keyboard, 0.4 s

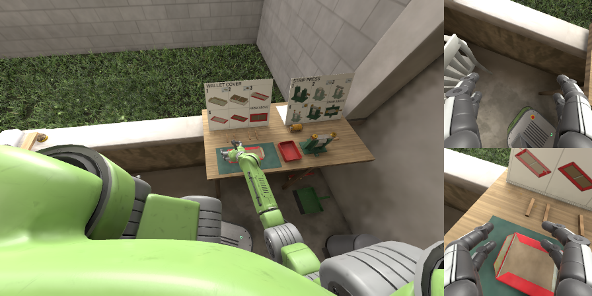R 50 762 458, -30 66 69, 87 -11 48, 81, tips 18 -49 147, 18 48 147, -18 49 147, -18 -48 147. L -411 611 172, -20 80 56, 89 -8 44, 126, tips 18 74 147, 18 -74 147, -18 -74 147, -18 74 147. Base. Camera 810, 0 85 52, 100 0 0

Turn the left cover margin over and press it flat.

R> d3 f14
